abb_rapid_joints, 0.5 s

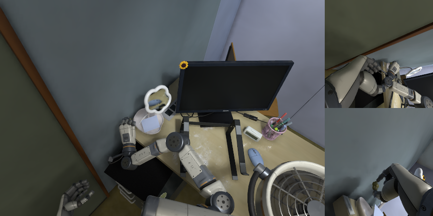R joints 92 17 -129 82 6 -104 107, 616 -208 97, 58 -71 -40, 52 -6 85, 17, tips 12 22 124, 16 64 126, 6 44 68, -10 41 60, -22 40 54. L joints 64 79 -73 113 152 -26 34, 443 122 168, -5 -100 -1, -92 4 39, 47, tips 15 -16 124, 21 -77 125, 4 -78 125, -12 -78 122, -27 -81 110. Torso joints 400. Camera 117 101 1038, 39 -43 -81, -68 -73 6
T_ROB_R: MoveAbsJ [92.5,16.8,-129.5,82.4,5.9,-104.0,106.6], vmax, fine, tool0;
T_ROB_R: g_MoveTo 16.7;
T_ROB_R: Set_thumb [12.1,22.1,124.5];
T_ROB_R: Set_index [15.9,63.8,126.1];
T_ROB_R: Set_middle [6.4,43.7,67.8];
T_ROB_R: Set_ring [-9.7,41.1,60.1];
T_ROB_R: Set_little [-21.6,40.2,54.2];
T_ROB_L: MoveAbsJ [64.1,79.3,-72.8,113.1,152.4,-25.5,34.1], vmax, fine, tool0;
T_ROB_L: g_MoveTo 46.6;
T_ROB_L: Set_thumb [15.3,-15.9,124.1];
T_ROB_L: Set_index [21.3,-77.4,124.8];
T_ROB_L: Set_middle [3.9,-77.6,124.9];
T_ROB_L: Set_ring [-12.0,-78.2,121.7];
T_ROB_L: Set_little [-27.3,-80.7,109.6];
Set_torso [400.2];

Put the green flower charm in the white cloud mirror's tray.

T_ROB_R: MoveAbsJ [91.5,19.9,-126.1,81.2,6.9,-99.0,100.3], vmax, fine, tool0;
T_ROB_R: g_MoveTo 1.9;
T_ROB_R: Set_thumb [13.2,30.1,123.3];
T_ROB_R: Set_index [16.9,55.6,124.1];
T_ROB_R: Set_middle [6.4,43.8,68.0];
T_ROB_R: Set_ring [-9.7,41.1,60.2];
T_ROB_R: Set_little [-21.4,40.1,54.2];
T_ROB_L: MoveAbsJ [64.0,79.3,-72.8,113.1,152.4,-25.5,34.1], vmax, fine, tool0;
T_ROB_L: g_MoveTo 46.4;
T_ROB_L: Set_thumb [15.4,-15.3,124.1];
T_ROB_L: Set_index [21.3,-77.1,124.8];
T_ROB_L: Set_middle [4.0,-77.7,124.9];
T_ROB_L: Set_little [-27.4,-80.8,109.5];
